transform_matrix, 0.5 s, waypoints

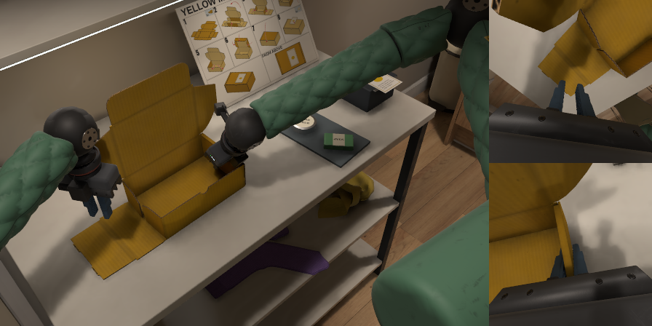R 768 -74 26, 55 4 -83, 14 -99 4, 11. L 701 243 111, 0 0 -100, -73 -69 0, 21. Camera 2 328 841, 61 -38 -69, -55 -83 -3
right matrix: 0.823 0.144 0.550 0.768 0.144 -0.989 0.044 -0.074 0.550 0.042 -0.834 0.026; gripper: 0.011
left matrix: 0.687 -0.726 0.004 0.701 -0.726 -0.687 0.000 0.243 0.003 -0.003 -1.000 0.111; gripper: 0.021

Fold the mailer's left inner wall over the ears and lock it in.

right matrix: 0.808 0.136 0.573 0.771 0.149 -0.989 0.024 -0.074 0.570 0.066 -0.819 0.011; gripper: 0.007
left matrix: 0.999 -0.039 0.005 0.690 -0.039 -0.999 -0.001 0.311 0.005 0.001 -1.000 0.067; gripper: 0.008
